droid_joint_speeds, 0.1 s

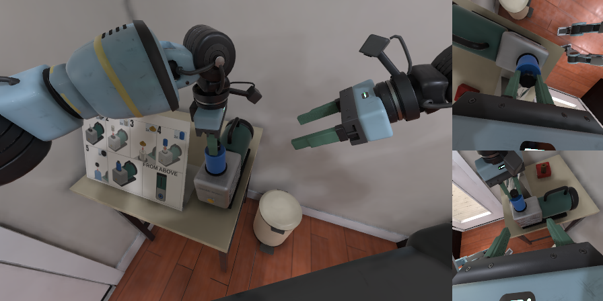R joints 138 82 -90 136 -74 54 2, 420 -222 1091, 44 61 -66, 81 -59 -1, 76. L joints 126 3 -85 78 -83 97 -34, 496 -51 1011, 0 0 -100, -94 35 0, 30. Torso joints 397. Base. Head -12 46. Camera 196 -17 1302, 68 -14 -72, -21 -98 0

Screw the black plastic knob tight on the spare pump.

[0.00, 0.00, 0.00, 0.01, 0.00, 0.00, 0.01, 0.31, -0.01, 0.04, 0.03, 0.10, -0.08, -0.02, -0.78, 1.00, 0.000, 0.000, 0.000, 0.00, 0.00, 0.00]
